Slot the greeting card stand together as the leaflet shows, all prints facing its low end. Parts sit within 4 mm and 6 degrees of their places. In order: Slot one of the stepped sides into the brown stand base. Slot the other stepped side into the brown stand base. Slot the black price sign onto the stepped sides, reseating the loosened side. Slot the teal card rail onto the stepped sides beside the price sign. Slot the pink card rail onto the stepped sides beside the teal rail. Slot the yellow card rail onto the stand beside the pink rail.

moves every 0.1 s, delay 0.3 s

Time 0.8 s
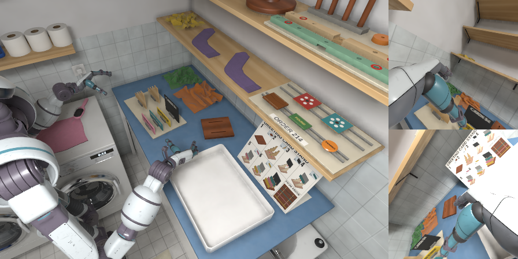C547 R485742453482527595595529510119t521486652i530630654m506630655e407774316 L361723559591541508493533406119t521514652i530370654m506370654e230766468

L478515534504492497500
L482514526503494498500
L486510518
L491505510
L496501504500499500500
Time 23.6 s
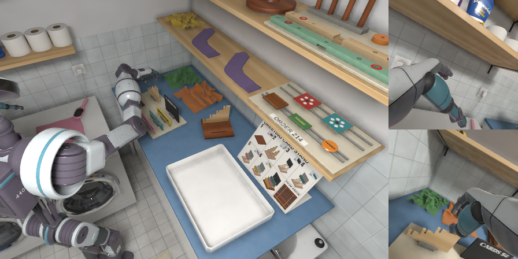C547 R422753607524593527577464552032t517540653i529593655m506594654e419732467 L231730525556537574564537433119t521514652i530370654m506370654e216760360

R500539500
R500535500
R501525500
R500516500
R500508499
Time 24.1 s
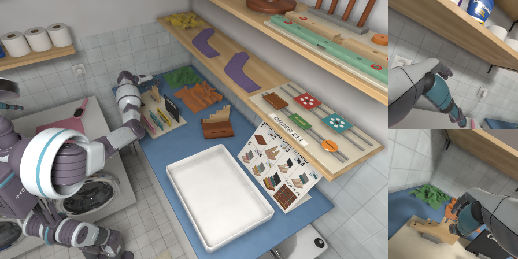C547 R422769607525593527578464552032t517540653i529593655m506594654e416737465 L231731526556538574564537433119t521514652i530370654m506370654e216760360

hold
hold
hold
Rt501511499i500493500m500493501
Rt504519494i501493500
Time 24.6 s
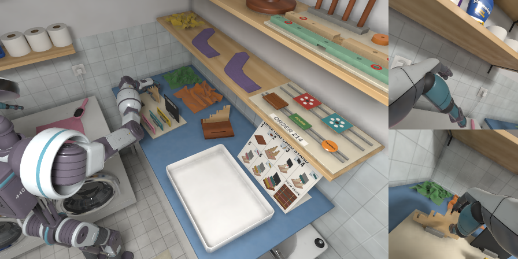C547 R422775607525593527578464552032t517540653i529593655m506594654e415738465 L231730525556537574564537433119t521514652i530370654m506370654e216760360

Rt504519494i501493500m500493500
Rt504519493i500493499
Ri500495500
Rt502510497i500495500
Rt504513494i500492499m499499500
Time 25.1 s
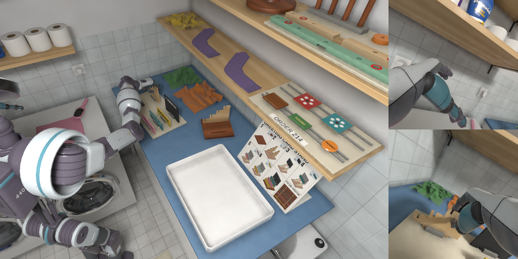C547 R422775607525593527578464552003t521561647i530584655m506586655e415738465 L231730525556537574564537433119t521514652i530370654m506370654e216760360

Rt505516491i499490498m499498499
Rt506518489i499489498
Rt507518488i499489497m499496498
Rt507518489m500495498
Rt506516490m501493498
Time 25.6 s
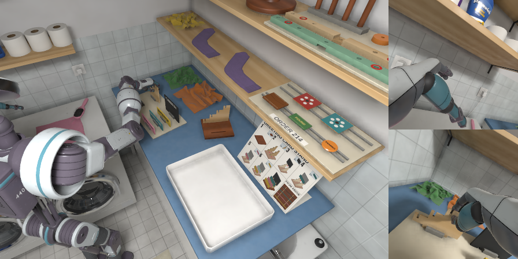C547 R422775607525593527578464552000t523567646i530585656m505587655e415738465 L231730525556537574564537433119t521514652i530370654m506370654e216760360

R500498500e504498501
R500492500
R500484500
R500479500
R500478500
